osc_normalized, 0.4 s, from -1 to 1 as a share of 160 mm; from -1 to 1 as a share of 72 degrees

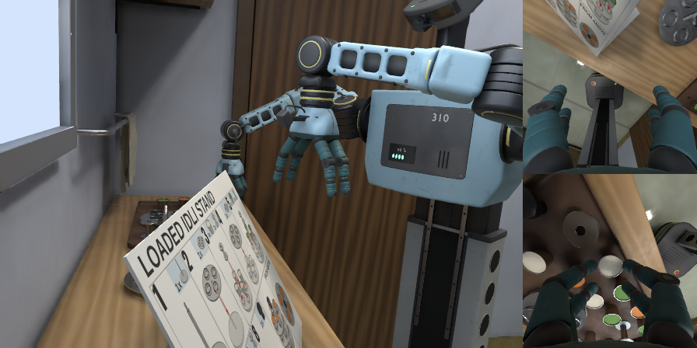R 157 -608 65, 1 1 -100, -52 85 0, 33, tips 19 -25 131, 19 25 131, -19 25 131, -19 -25 131. L 407 -58 246, 0 0 -100, 0 -100 0, 112, tips 19 66 131, 19 -66 131, -19 -66 131, -19 66 131. Base. Camera 1002 455 386, -67 -72 -17, -74 67 7

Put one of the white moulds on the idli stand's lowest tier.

[-0.008, 0.001, -0.027, 0.000, 0.000, 0.000, 0.40, 0.000, 0.000, 0.000, 0.000, 0.000, 0.000, 0.000, 0.000, 0.000, 0.000, 0.000, 0.000, 0.000, 0.000, 0.000, 0.000, 0.000, 0.000, -1.00, 0.000, 0.000, 0.000, 0.000, 0.000, 0.000, 0.000, 0.000, 0.000, 0.000, 0.000, 0.000, 0.000, 0.000, 0.000]
